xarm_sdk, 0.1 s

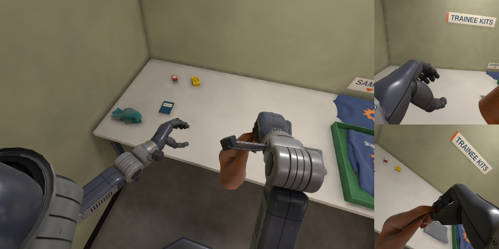R 448 -73 441, 33 1 -95, 94 4 33, 0, tips 13 38 126, 22 52 126, 4 53 126, -12 47 122, -28 49 109. L 472 151 308, 50 -64 -58, -86 -29 -42, 49, tips 14 -15 124, 21 -79 126, 4 -79 125, -13 -79 122, -27 -82 109. Base. Head 18 52. Camera 104 24 874, 58 19 -79, 31 -95 0
right.set_servo_cartesian([448.0, -72.6, 440.8, 161.0, 0.0, 92.6])
right.set_gripper_position(0)
right.move_thumb(12.5, 38.1, 125.7)
right.move_index(21.8, 52.4, 126.3)
right.move_middle(4.0, 52.7, 126.0)
right.move_ring(-12.3, 46.9, 121.7)
right.move_little(-27.6, 48.7, 109.4)
left.set_servo_cartesian([471.8, 151.0, 308.4, -144.0, -44.2, -97.9])
left.set_gripper_position(434)
left.move_thumb(14.5, -14.8, 124.3)
left.move_index(20.7, -78.9, 125.7)
left.move_middle(4.0, -78.8, 125.4)
left.move_ring(-12.9, -79.4, 121.8)
left.move_little(-27.4, -81.6, 109.4)
base.move(0.0, 0.0, 0.0)
head.move(18.1, 52.1)

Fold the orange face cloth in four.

right.set_servo_cartesian([451.4, -72.6, 441.9, 160.6, 0.0, 91.7])
right.set_gripper_position(3)
right.move_thumb(19.0, 73.0, 109.9)
right.move_index(19.3, 33.2, 118.1)
right.move_middle(4.7, 43.6, 121.3)
right.move_ring(-12.3, 46.4, 121.7)
right.move_little(-27.5, 48.7, 109.4)
left.set_servo_cartesian([462.1, 139.6, 297.0, -143.0, -51.6, -100.2])
left.set_gripper_position(437)
left.move_thumb(14.6, -14.6, 124.3)
left.move_index(20.7, -78.3, 125.7)
left.move_middle(4.1, -78.2, 125.3)
left.move_ring(-12.8, -78.9, 121.8)
left.move_little(-27.3, -81.7, 109.4)
